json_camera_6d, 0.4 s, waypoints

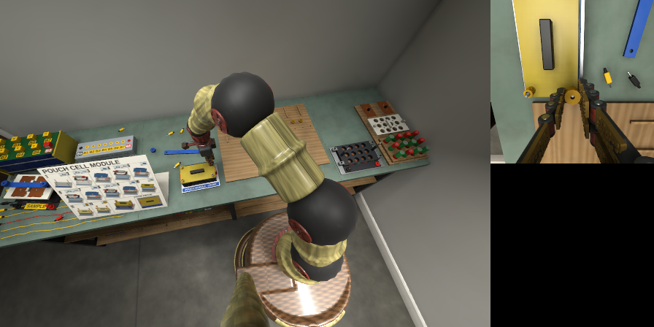R -178 -15 952, 0 45 89, -24 -87 44, 22. Camera 942, 0 -45 -89
{"arm": {"position": [-0.178, -0.015, 0.952], "rotation": [-0.971, 0.214, -0.111, -0.241, -0.866, 0.439], "gripper": 0.022}}

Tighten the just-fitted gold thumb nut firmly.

{"arm": {"position": [-0.178, -0.016, 0.953], "rotation": [-0.816, -0.517, 0.260, 0.578, -0.728, 0.368], "gripper": 0.032}}
